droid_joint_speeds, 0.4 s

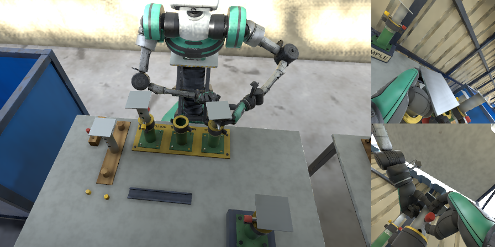R joints 51 16 -98 99 88 81 -80, 438 125 229, 97 26 2, -6 14 99, 31, tips 15 23 125, 24 69 125, 6 69 126, -10 40 65, -22 39 59. L joints 18 67 -24 118 137 -18 10, 493 127 267, 1 -99 -14, -100 -1 1, 32, tips 15 -23 124, 25 -70 125, 5 -72 125, -10 -43 56, -22 -42 51. Torso joints 209. Base. Camera 1135 58 1074, -58 -6 -81, -9 100 -1

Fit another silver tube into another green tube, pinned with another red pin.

[-0.05, 0.04, -0.10, 0.16, -0.06, 0.10, -0.13, 0.67, 0.000, 0.000, 0.000, 0.000, 0.000, 0.000, 0.000, 0.000, 0.000, 0.000, 0.000, 0.000, 0.000, 0.000, 0.000, 0.03, -0.04, -0.01, -0.06, 0.00, -0.11, -0.02, 0.82, 0.000, 0.000, 0.000, 0.000, 0.000, 0.000, 0.000, 0.000, 0.000, 0.000, 0.000, 0.000, 0.000, 0.000, 0.000, 0.000, 0.000, 0.000, 0.000]
